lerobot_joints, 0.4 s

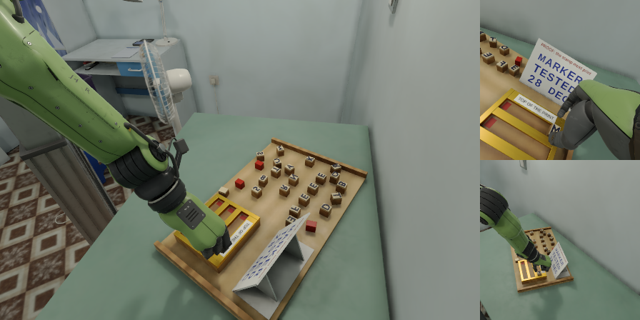R joints -62 67 81 -17 133, 132 -607 895, 7 18 -98, 35 -93 -15, 18, tips 16 24 125, 16 70 125, 6 44 68, -10 42 61. Torso joints 902. Base. Camera 46 -919 1361, 37 67 -64, 84 -54 -8
{"j1.pos": -62.2, "j2.pos": 67.0, "j3.pos": 80.8, "j4.pos": -17.4, "j5.pos": 133.4, "grip.pos": 19, "thumb_x.pos": 15.7, "thumb_y.pos": 23.9, "thumb_z.pos": 124.5, "index_x.pos": 15.7, "index_y.pos": 69.5, "index_z.pos": 125.0, "middle_x.pos": 6.5, "middle_y.pos": 44.2, "middle_z.pos": 68.5, "ring_x.pos": -9.9, "ring_y.pos": 42.3, "ring_z.pos": 60.5, "t1.pos": 901.8, "forward.pos": 0.0, "left.pos": 0.0, "turn_left.pos": 0.0}

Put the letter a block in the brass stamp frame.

{"j1.pos": -62.1, "j2.pos": 75.6, "j3.pos": 75.7, "j4.pos": -1.0, "j5.pos": 118.9, "grip.pos": 19, "thumb_x.pos": 14.8, "thumb_y.pos": 23.4, "thumb_z.pos": 124.5, "index_x.pos": 14.7, "index_y.pos": 69.9, "index_z.pos": 125.0, "middle_x.pos": 6.5, "middle_y.pos": 43.6, "middle_z.pos": 73.4, "ring_x.pos": -9.9, "ring_y.pos": 41.2, "ring_z.pos": 65.0, "t1.pos": 901.8, "forward.pos": 0.0, "left.pos": 0.0, "turn_left.pos": 0.0}
